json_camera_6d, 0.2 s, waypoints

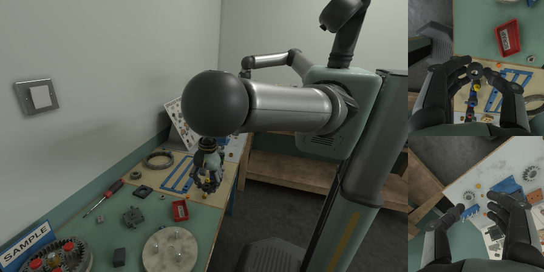R 234 -141 1232, -2 90 43, -74 27 -61, 43, tips 0 -31 145, 23 28 146, 0 29 147, -23 29 146. L 7 178 689, -3 91 41, -97 -12 20, 29, tips 0 22 144, 23 -17 145, 0 -25 147, -23 -17 145. Base. Camera 553, 3 -91 -42
{"right": {"position": [0.234, -0.141, 1.232], "rotation": [0.669, 0.330, -0.666, -0.743, 0.271, -0.612], "gripper": 0.043, "thumb": [0.000, -0.031, 0.145], "index": [0.023, 0.028, 0.146], "middle": [0.000, 0.029, 0.147], "ring": [-0.023, 0.029, 0.146]}, "left": {"position": [0.007, 0.178, 0.689], "rotation": [-0.236, 0.396, -0.887, -0.971, -0.121, 0.204], "gripper": 0.029, "thumb": [0.000, 0.022, 0.144], "index": [0.023, -0.017, 0.145], "middle": [0.000, -0.025, 0.147], "ring": [-0.023, -0.017, 0.145]}, "base": [0.000, 0.000, 0.000]}

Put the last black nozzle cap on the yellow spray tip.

{"right": {"position": [0.235, -0.141, 1.233], "rotation": [0.676, 0.336, -0.656, -0.736, 0.267, -0.622], "gripper": 0.043, "thumb": [0.000, -0.031, 0.145], "index": [0.023, 0.029, 0.146], "middle": [0.000, 0.029, 0.146], "ring": [-0.023, 0.029, 0.146]}, "left": {"position": [0.007, 0.162, 0.701], "rotation": [0.189, 0.411, -0.892, -0.982, 0.056, -0.182], "gripper": 0.015, "thumb": [0.000, 0.015, 0.142], "index": [0.023, -0.015, 0.145], "middle": [0.000, -0.015, 0.145], "ring": [-0.023, -0.017, 0.145]}, "base": [0.000, 0.001, 0.000]}
